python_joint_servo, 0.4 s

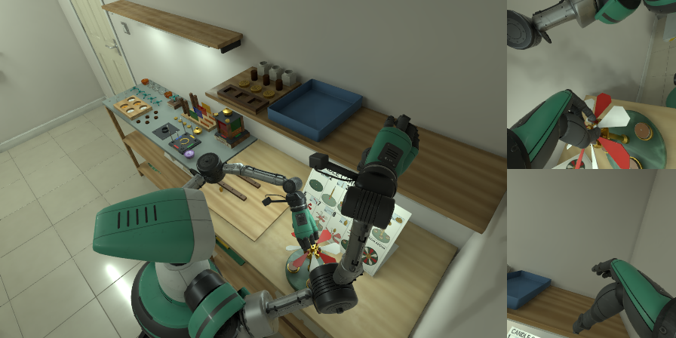R joints 122 32 -10 72 53 -100 21, 465 -302 711, 63 44 -64, 73 -5 68, 96, tips 15 -12 123, 21 106 124, 4 106 125, -13 107 122, -28 104 102. L joints 110 11 -91 81 135 -62 -67, 414 -167 203, 7 -21 -97, 60 79 -13, 6, tips 15 -30 124, 16 -59 126, 6 -44 70, -10 -41 62, -22 -40 56. Torso joints 226. Base. Camera -23 -514 1133, 43 58 -70, 75 -66 -9
right.servo_j([2.138, 0.567, -0.177, 1.261, 0.924, -1.739, 0.361])
right.gripper.move(0.096)
right.move_thumb(0.015, -0.012, 0.123)
right.move_index(0.021, 0.106, 0.124)
right.move_middle(0.004, 0.106, 0.125)
right.move_ring(-0.013, 0.107, 0.122)
right.move_little(-0.028, 0.104, 0.102)
left.servo_j([1.912, 0.192, -1.580, 1.421, 2.361, -1.083, -1.174])
left.gripper.move(0.006)
left.move_thumb(0.015, -0.030, 0.124)
left.move_index(0.016, -0.059, 0.126)
left.move_middle(0.006, -0.044, 0.070)
left.move_ring(-0.010, -0.041, 0.062)
left.move_little(-0.022, -0.040, 0.056)
torso.move(0.226)
base.move(0.000, 0.000, 0.000)

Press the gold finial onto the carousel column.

left.servo_j([1.921, 0.189, -1.567, 1.412, 2.364, -1.099, -1.166])
left.gripper.move(0.003)
left.move_thumb(0.015, -0.035, 0.125)
left.move_index(0.016, -0.060, 0.126)
left.move_middle(0.006, -0.044, 0.074)
left.move_ring(-0.010, -0.040, 0.065)
left.move_little(-0.021, -0.040, 0.059)
